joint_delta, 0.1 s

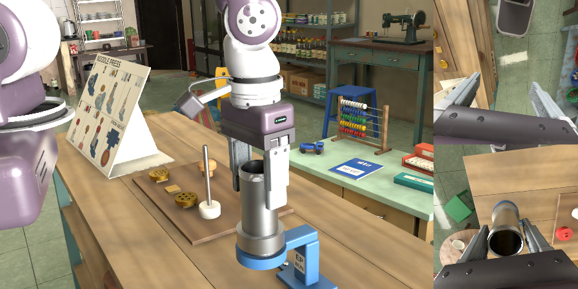R joints 106 14 30 115 0 21 -36, -22 -482 1025, 0 0 -100, 94 34 0, 62. L joints -38 22 -12 114 0 55 38, 347 -39 1193, 0 0 -100, 0 100 0, 94. Torso joints 823. Base. Camera -552 -321 1287, 92 -19 -33, -22 -97 -6

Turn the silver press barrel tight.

R499500500500500500231500
